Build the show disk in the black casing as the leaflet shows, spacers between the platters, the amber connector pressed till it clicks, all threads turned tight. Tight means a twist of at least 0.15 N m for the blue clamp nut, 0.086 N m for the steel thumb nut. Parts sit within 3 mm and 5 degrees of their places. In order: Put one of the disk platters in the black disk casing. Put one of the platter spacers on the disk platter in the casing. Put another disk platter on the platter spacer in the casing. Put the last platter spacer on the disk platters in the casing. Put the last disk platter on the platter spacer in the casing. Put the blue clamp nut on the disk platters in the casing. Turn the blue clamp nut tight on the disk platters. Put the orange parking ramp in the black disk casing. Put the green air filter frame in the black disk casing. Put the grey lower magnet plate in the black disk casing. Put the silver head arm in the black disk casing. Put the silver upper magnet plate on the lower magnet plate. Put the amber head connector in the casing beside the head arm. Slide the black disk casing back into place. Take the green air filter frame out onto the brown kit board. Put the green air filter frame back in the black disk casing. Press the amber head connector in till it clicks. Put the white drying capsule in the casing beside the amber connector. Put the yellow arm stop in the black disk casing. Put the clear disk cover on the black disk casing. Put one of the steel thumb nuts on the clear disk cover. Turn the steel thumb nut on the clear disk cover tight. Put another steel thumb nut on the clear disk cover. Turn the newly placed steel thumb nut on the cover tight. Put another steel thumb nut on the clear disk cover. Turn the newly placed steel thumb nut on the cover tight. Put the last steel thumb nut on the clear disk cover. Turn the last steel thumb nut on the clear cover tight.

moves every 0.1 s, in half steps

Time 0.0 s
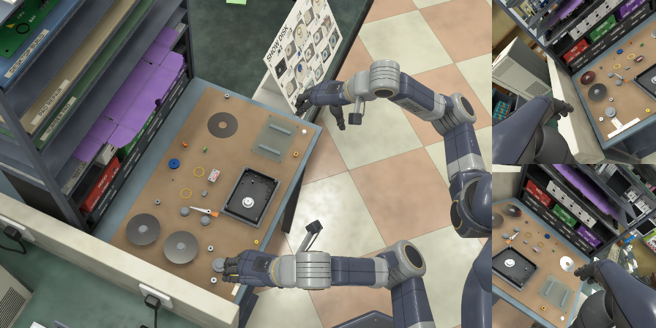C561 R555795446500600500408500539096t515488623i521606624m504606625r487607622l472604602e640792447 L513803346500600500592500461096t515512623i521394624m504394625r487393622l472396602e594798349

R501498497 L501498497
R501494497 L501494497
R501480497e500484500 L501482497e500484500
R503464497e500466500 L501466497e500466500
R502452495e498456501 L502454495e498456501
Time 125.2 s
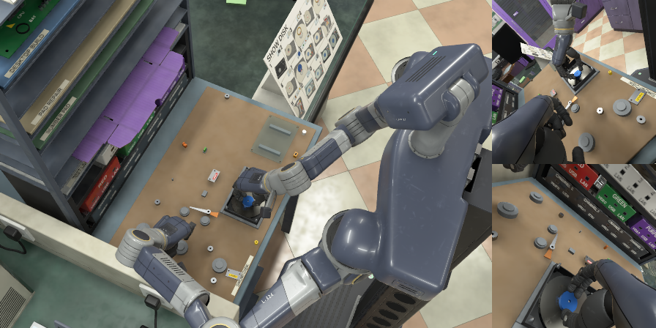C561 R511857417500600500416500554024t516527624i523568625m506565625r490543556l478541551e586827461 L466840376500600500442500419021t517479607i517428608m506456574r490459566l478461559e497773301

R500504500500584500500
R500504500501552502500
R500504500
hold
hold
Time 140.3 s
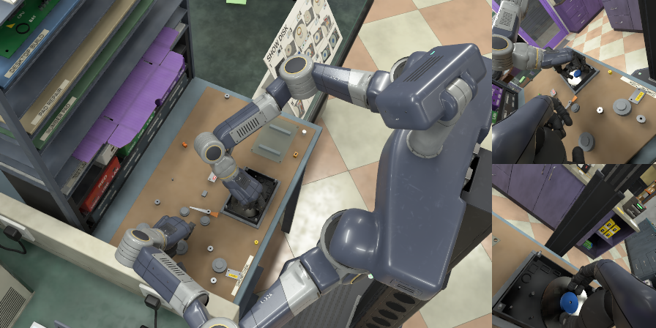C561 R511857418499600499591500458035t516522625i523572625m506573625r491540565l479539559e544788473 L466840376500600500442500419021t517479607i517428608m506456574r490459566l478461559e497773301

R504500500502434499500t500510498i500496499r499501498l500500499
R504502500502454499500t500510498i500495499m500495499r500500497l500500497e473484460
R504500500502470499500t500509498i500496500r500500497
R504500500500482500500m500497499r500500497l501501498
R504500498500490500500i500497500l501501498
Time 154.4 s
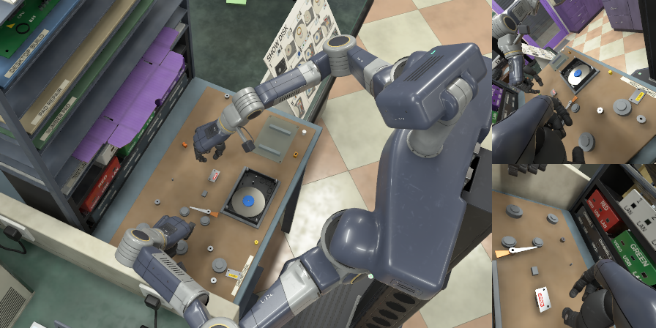C561 R483848446500600502404500471008t515530624i516562624m506543573r490540566l479539559e573795496 L466840376500600500442500419021t517479607i517428608m506456574r490459566l478461559e497773301

R468498535502558499500e474514477
R468498535502558499500e466510474
R468500535503558501500e463508473
R466500536503558501500e460502470
R467500537500556500500e456498467
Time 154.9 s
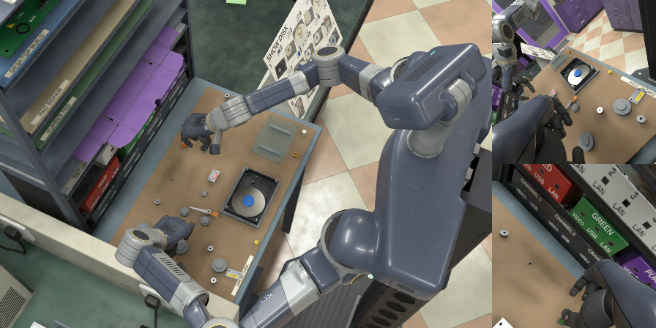C561 R472848457501600503405500531011t515528624i515565625m506544574r490540566l479539560e565797489 L466840376500600500442500419021t517479607i517428608m506456574r490459566l478461559e497773301

R468500535500554500500e454494468
R470504531503552501500e454492466
R475508527503544501500
R481514522500536500500
R491520513500522500500
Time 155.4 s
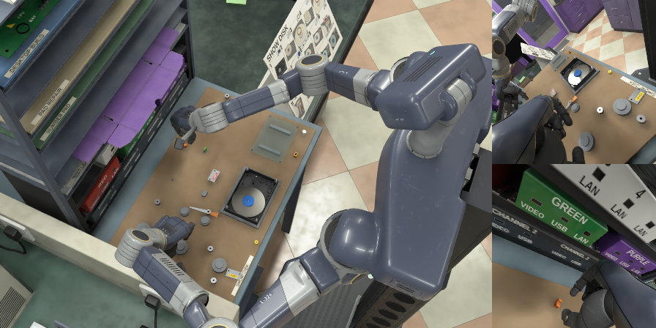C561 R464850465502600502428501570011t515528624i515565625m506544574r490540566l479539560e554796480 L466840376500600500442500419021t517479607i517428608m506456574r490459566l478461559e497773301

R499524507
R502516504
R503504501501500502500
hold
R504500500500500500500
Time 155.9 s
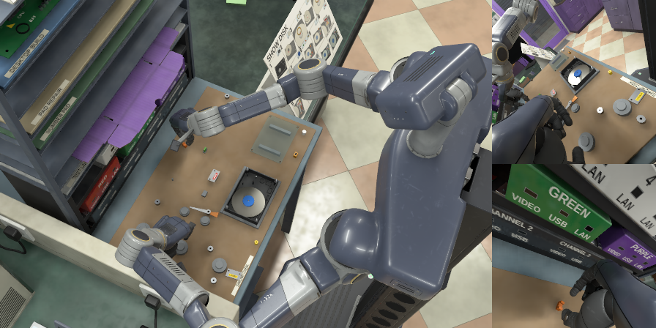C561 R464854466502600502431500572011t515528624i515565625m506544574r490540566l479539560e553797479 L466840376500600500442500419021t517479607i517428608m506456574r490459566l478461559e497773301

hold
R503498501
R502506499
R503520497500498500500
R505528496500496500500
R504524498
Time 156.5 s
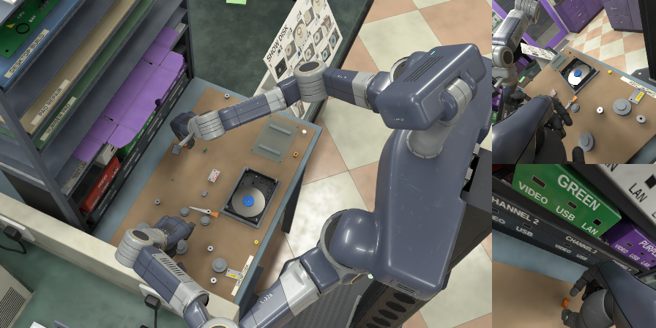C561 R464858465503600502430500571011t515528624i515565625m506544574r490540566l479539560e554799478 L466840376500600500442500419021t517479607i517428608m506456574r490459566l478461559e497773301

R502514499
R504506500
hold
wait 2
Rt500505500i500496500
hold
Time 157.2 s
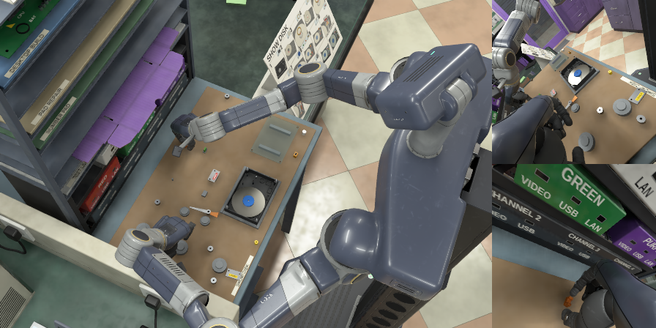C561 R464860465502600502429500571010t515529624i515564625m506544574r490540566l479539560e554799477 L466840376500600500442500419021t517479607i517428608m506456574r490459566l478461559e497773301

Rt500505500i501496500
Rt500505500i501496500
Rt500504500i501496500
Rt499500500i500498500
Rt500504499i500496499m500500499r500500499l500500499
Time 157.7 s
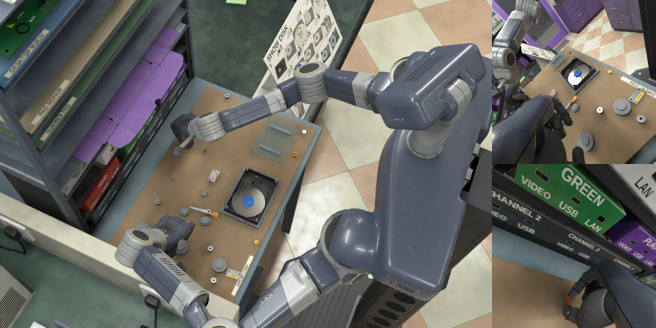C561 R464860465502600502429500571003t515534625i516560626m506544574r490540566l479539560e554799477 L466840376500600500442500419021t517479607i517428608m506456574r490459566l478461559e497773301

Rm500500497r500500497l500500498
Rt501506498i500495498l500500497
Rm500500497r500500497
Rm500500497r500500497l501501498
Ri501496499m500500497r500501498
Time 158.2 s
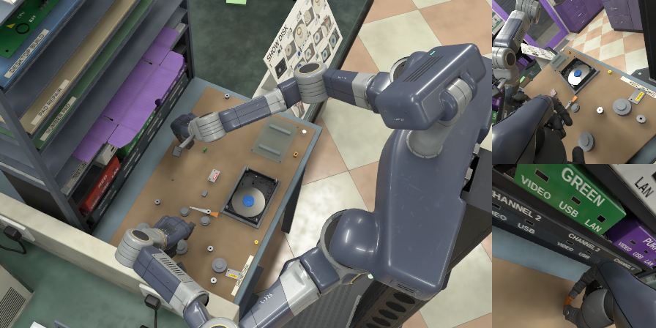C561 R464860465502600502429500571002t515534624i516559625m506544570r490540562l479539556e554799477 L466840376500600500442500419021t517479607i517428608m506456574r490459566l478461559e497773301

Rl500501499
R503494501
R503488501
R503474501e494486507
R504458500e494480511
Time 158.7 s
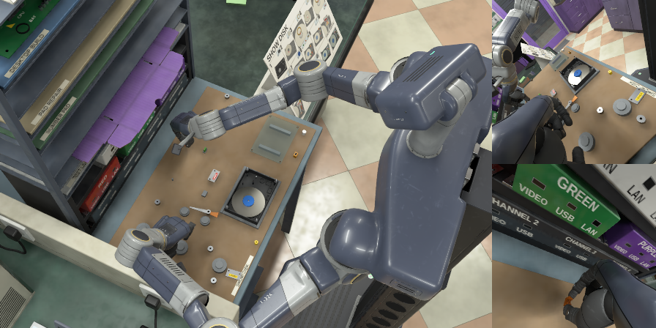C561 R464856465502600502429500571002t515535624i516560625m506544569r490541561l479540555e554798478 L466840376500600500442500419021t517479607i517428608m506456574r490459566l478461559e497773301

R520452491497484499500
R547460474494458496500
R572474460492440493500
R582488453491430491500e569508550
R585498450490424492500e569504545
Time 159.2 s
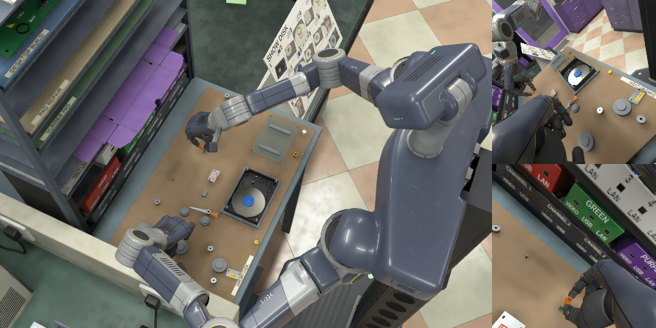C561 R479848456507600499405507530002t515535624i516560625m506544569r490541561l478540555e566799489 L466840376500600500442500419021t517479607i517428608m506456574r490459566l478461559e497773301

R585500450490424492500e566502538
R584500448489424490500e556496531
R586500447489424490500e545492526
R586500447489424490500e534488522
R584500448490424492500e523488516
